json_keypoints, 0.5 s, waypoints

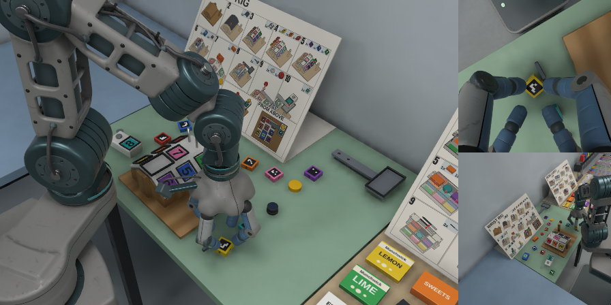R 371 -112 53, 0 0 -100, 96 28 0, 38, tips 0 -28 157, 28 0 157, 0 29 157, -28 0 157. Base. Camera 16 -527 747, 49 55 -67, 74 -67 -1
{"arm": {"points": [371.0, -111.7, 173.5, 343.1, -120.1, 53.5, 398.6, -103.9, 53.4], "thumb": [0.0, -28.2, 157.5], "index": [28.3, 0.0, 157.3], "middle": [0.0, 28.5, 157.3], "ring": [-28.5, 0.0, 157.5]}, "base": [0.0, 0.0, 0.000]}

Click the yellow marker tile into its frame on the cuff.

{"arm": {"points": [369.0, -112.0, 146.0, 341.2, -120.2, 26.0, 396.6, -104.1, 26.0], "thumb": [0.0, -28.1, 157.7], "index": [28.4, 0.0, 157.3], "middle": [0.0, 28.7, 157.2], "ring": [-28.6, 0.0, 157.4]}}
